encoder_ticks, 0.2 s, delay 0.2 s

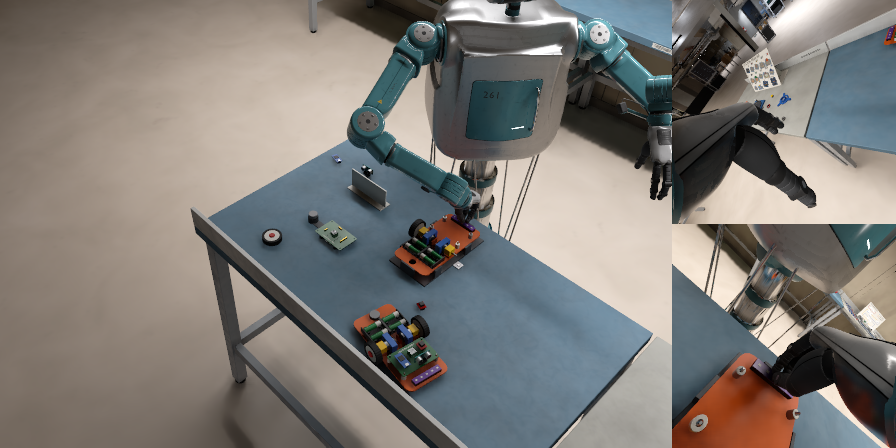R joints 65 39 -97 98 -75 59 96, 306 -115 58, -2 2 -100, -64 76 2, 0, tips 16 44 122, 24 54 124, 6 52 123. L joints 47 45 -21 122 46 -105 38, 466 280 327, 0 0 -100, -100 0 0, 96, tips 15 12 123, 21 -106 124, 4 -106 125. Torso joints 430. Base. Camera 1694 -547 1389, -72 3 -69, 4 100 0
2782,2495,947,3163,1191,2722,3143,0,16,44,122,24,54,124,6,52,123,2584,2556,1809,3436,2573,851,2475,96,15,12,123,21,-106,124,4,-106,125,430,0,0,2048

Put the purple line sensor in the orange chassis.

2786,2503,946,3173,1184,2722,3150,0,16,45,121,23,52,123,6,52,123,2587,2555,1809,3436,2574,848,2476,96,15,12,123,21,-106,124,4,-106,125,430,0,0,2048
